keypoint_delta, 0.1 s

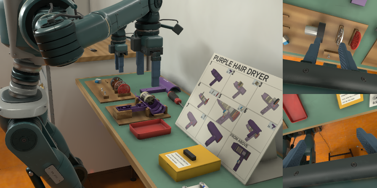R 18 286 941, 0 100 0, 34 0 -94, 110. L -101 434 1549, 0 100 0, 37 0 -93, 40. Base. Camera 543, 0 34 94, 100 0 0

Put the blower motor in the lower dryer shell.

R500500500 L489507518500500500500500500 B500500500
